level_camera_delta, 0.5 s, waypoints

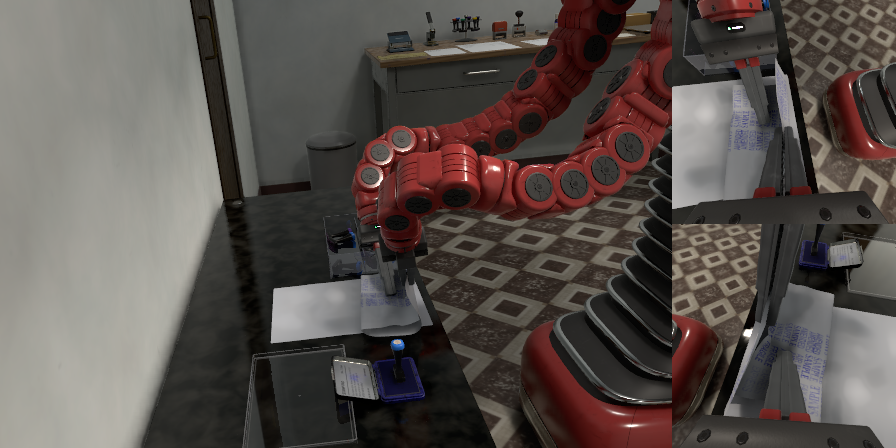R 57 579 1066, 11 76 -64, -99 0 -16, 0. L 89 538 1025, 8 86 51, 100 -10 0, 2. Camera 1075, -3 37 93, 100 9 0

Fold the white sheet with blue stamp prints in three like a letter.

R491483503500502500500 L500500500500500500498
